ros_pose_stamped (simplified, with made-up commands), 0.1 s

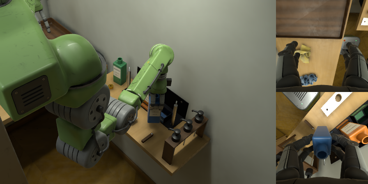R 524 -65 159, -1 -1 -100, 66 75 -1, 40, tips 18 -27 146, 18 28 146, -18 28 146, -18 -28 146. L 381 613 262, 0 0 -100, 0 -100 0, 126, tips 18 74 147, 18 -74 147, -18 -74 147, -18 74 147. Base. Camera -161 -617 1089, 51 49 -71, 73 -69 5
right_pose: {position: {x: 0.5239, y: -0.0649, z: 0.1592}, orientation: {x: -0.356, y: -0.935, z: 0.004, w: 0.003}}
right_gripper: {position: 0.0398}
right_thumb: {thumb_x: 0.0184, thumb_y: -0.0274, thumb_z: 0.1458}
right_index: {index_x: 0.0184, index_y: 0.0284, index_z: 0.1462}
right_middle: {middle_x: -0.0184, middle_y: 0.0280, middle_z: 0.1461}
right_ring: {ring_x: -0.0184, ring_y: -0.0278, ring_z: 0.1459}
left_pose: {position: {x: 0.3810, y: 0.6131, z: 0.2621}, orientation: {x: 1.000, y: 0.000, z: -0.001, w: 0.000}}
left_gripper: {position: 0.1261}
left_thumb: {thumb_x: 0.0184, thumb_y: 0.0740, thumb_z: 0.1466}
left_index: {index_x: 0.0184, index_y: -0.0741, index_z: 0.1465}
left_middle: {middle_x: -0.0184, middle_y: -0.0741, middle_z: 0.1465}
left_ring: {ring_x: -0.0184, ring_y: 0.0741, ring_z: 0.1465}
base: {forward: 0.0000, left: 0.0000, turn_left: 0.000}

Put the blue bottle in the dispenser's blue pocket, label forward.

right_pose: {position: {x: 0.5595, y: -0.0614, z: 0.1743}, orientation: {x: -0.535, y: -0.845, z: -0.001, w: 0.002}}
right_gripper: {position: 0.0253}
right_thumb: {thumb_x: 0.0184, thumb_y: -0.0064, thumb_z: 0.1384}
right_index: {index_x: 0.0184, index_y: -0.0038, index_z: 0.1337}
right_middle: {middle_x: -0.0184, middle_y: -0.0032, middle_z: 0.1337}
right_ring: {ring_x: -0.0184, ring_y: 0.0034, ring_z: 0.1335}
left_pose: {position: {x: 0.3817, y: 0.6132, z: 0.2619}, orientation: {x: 1.000, y: 0.000, z: -0.001, w: 0.000}}
